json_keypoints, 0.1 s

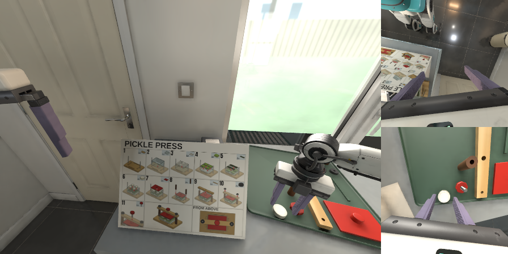R 435 -317 51, 0 0 -100, -48 -88 0, 54. L 361 356 331, 0 0 -100, -29 96 0, 128. Base. Camera 160 3 525, 86 3 -51, 3 -100 0
{"right": {"points": [434.7, -317.2, 170.7, 452.8, -284.3, 50.8, 417.2, -349.7, 50.7]}, "left": {"points": [360.2, 356.1, 451.5, 339.0, 426.9, 331.4, 382.0, 285.3, 331.5]}, "base": [0.0, 0.0, 0.000]}

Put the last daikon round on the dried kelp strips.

{"right": {"points": [434.7, -317.2, 167.7, 452.5, -284.2, 47.8, 417.5, -349.9, 47.7]}}
